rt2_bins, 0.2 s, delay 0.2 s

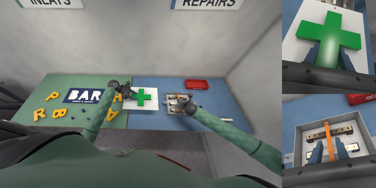R 684 -221 76, 75 14 -64, 18 -98 0, 32. L 606 170 123, 14 -75 -65, -98 -18 0, 48. Base. Camera 131 15 859, 56 13 -82, 22 -98 0

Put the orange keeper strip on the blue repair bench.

0 128 128 124 128 128 128 250 128 128 128 128 128 128 173 128 128 128
